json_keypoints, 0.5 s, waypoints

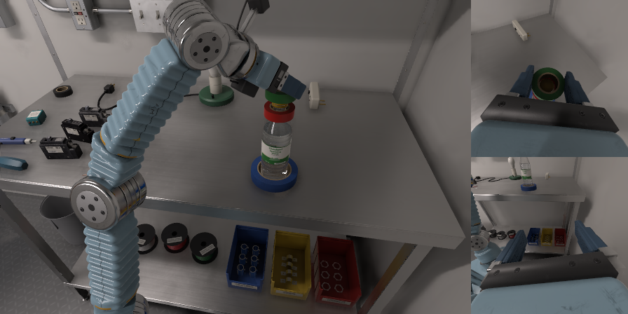R 242 -292 971, 65 73 -21, 76 -63 17, 94. L 510 224 1139, 81 4 -58, 6 -100 0, 59. Camera 156 -131 1382, 42 63 -65, 82 -57 -3
{"right": {"points": [163.7, -379.8, 995.9, 198.7, -256.4, 961.4, 285.1, -328.1, 980.6]}, "left": {"points": [412.8, 218.7, 1208.4, 512.7, 184.6, 1138.9, 508.2, 263.4, 1138.6]}}

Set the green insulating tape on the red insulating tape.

{"right": {"points": [163.5, -379.4, 996.1, 198.6, -256.0, 961.5, 285.0, -327.8, 980.9]}, "left": {"points": [412.6, 218.5, 1196.0, 512.3, 189.6, 1126.7, 508.5, 258.4, 1126.8]}}
